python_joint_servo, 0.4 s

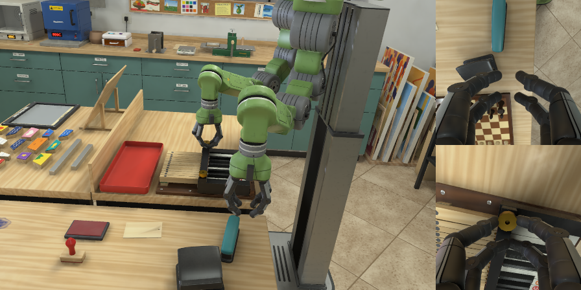R joints -44 -11 54 67 124 142 -26, 374 89 86, 0 0 -100, -97 -24 0, 20, tips 18 -19 146, 18 17 146, -18 6 142, -18 -4 141. L joints 65 -11 75 52 67 -156 -3, 264 585 172, 0 0 -100, -100 10 0, 18, tips 19 17 147, 18 -17 146, -18 -17 146, -18 17 146. Torso joints 764. Base. Camera 345 1278 677, -1 -90 -45, -100 -2 6
right.servo_j([-0.767, -0.188, 0.937, 1.174, 2.173, 2.486, -0.450])
right.gripper.move(0.020)
right.move_thumb(0.018, -0.019, 0.146)
right.move_index(0.018, 0.017, 0.146)
right.move_middle(-0.018, 0.006, 0.142)
right.move_ring(-0.018, -0.004, 0.141)
left.servo_j([1.127, -0.184, 1.306, 0.899, 1.166, -2.720, -0.056])
left.gripper.move(0.018)
left.move_thumb(0.019, 0.017, 0.147)
left.move_index(0.018, -0.017, 0.146)
left.move_middle(-0.018, -0.017, 0.146)
left.move_ring(-0.018, 0.017, 0.146)
torso.move(0.764)
base.move(0.000, 0.000, 0.000)

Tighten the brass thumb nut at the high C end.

right.servo_j([-0.734, -0.076, 0.755, 1.287, 2.101, 2.568, 0.366])
right.gripper.move(0.005)
right.move_thumb(0.018, 0.000, 0.138)
right.move_index(0.017, -0.013, 0.132)
right.move_middle(-0.018, -0.009, 0.134)
right.move_ring(-0.018, 0.010, 0.134)
left.servo_j([1.126, -0.187, 1.309, 0.900, 1.167, -2.721, -0.055])
left.move_thumb(0.019, 0.018, 0.146)
left.move_index(0.018, -0.018, 0.146)
left.move_ring(-0.018, 0.018, 0.146)
